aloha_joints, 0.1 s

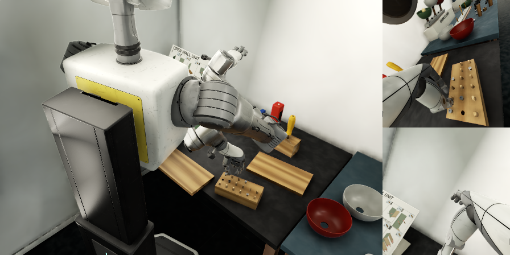R joints 43 23 -48 111 -8 -82 76, 697 -27 1108, 49 20 -85, 87 -15 46, 104, tips 6 -36 117, 25 138 116, 7 138 116, -12 139 112. L joints 61 6 -107 104 13 -60 78, 350 -222 827, 0 0 -100, -51 86 0, 5, tips 16 -35 135, 17 -66 135, 7 -47 80, -11 -43 71. Torso joints 823. Base. Camera -492 -500 1736, 69 39 -61, 50 -87 0
[1.058, 0.108, -1.861, 1.814, 0.222, -1.046, 1.360, 0.05, 0.016, -0.035, 0.135, 0.017, -0.066, 0.135, 0.007, -0.047, 0.080, -0.011, -0.043, 0.071, 0.749, 0.393, -0.843, 1.934, -0.146, -1.424, 1.333, 1.00, 0.006, -0.036, 0.117, 0.025, 0.138, 0.116, 0.007, 0.138, 0.116, -0.012, 0.139, 0.112, 0.823, 0.000, 0.000, 0.000]

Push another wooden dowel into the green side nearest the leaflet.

[1.040, 0.105, -1.869, 1.788, 0.206, -1.029, 1.357, 0.06, 0.016, -0.035, 0.135, 0.016, -0.067, 0.136, 0.007, -0.047, 0.079, -0.011, -0.043, 0.071, 0.748, 0.393, -0.843, 1.934, -0.146, -1.424, 1.333, 1.00, 0.006, -0.037, 0.116, 0.025, 0.138, 0.116, 0.007, 0.138, 0.117, -0.012, 0.139, 0.112, 0.823, 0.000, 0.000, 0.000]
